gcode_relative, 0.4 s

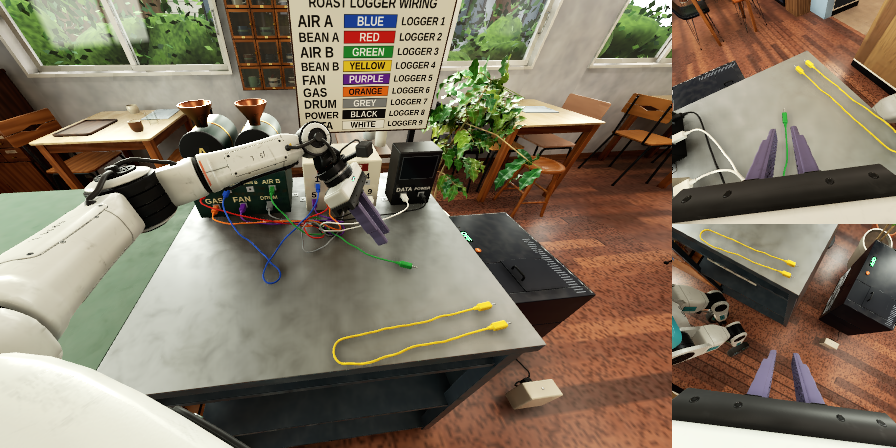R 328 -393 1022, 17 19 -97, 76 -65 0, 29. L 563 94 929, 7 -61 -79, -99 -12 1, 26. Base. Head 23 40. Camera 148 33 1302, 70 30 -64, 39 -92 0

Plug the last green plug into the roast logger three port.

T2 G91 G1 X0.0 Y-7.5 Z-13.7 A-0.1 B0.1 C-4.5 S25.8
